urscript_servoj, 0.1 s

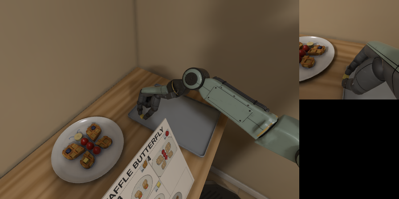R joints -9 0 94 28 -58 -2, 549 208 87, -10 44 -89, 97 23 0, 2, tips 19 41 149, 22 71 151, 8 53 84, -13 49 74. Torso joints 839. Base. Camera 217 390 593, 57 -36 -74, -52 -85 2
servoj([-0.1631, 0.0044, 1.6333, 0.4931, -1.0129, -0.0384])
rq_move(251)
set_thumb([0.019, 0.041, 0.149])
set_index([0.022, 0.071, 0.151])
set_middle([0.008, 0.053, 0.084])
set_ring([-0.013, 0.049, 0.074])
set_torso([0.839])
set_base([0.000, 0.000, 0.0000])

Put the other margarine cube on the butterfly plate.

servoj([-0.2310, 0.0953, 1.5571, 0.5300, -1.0590, -0.1000])
rq_move(255)
set_thumb([0.020, 0.046, 0.147])
set_index([0.022, 0.066, 0.149])
set_middle([0.008, 0.052, 0.083])
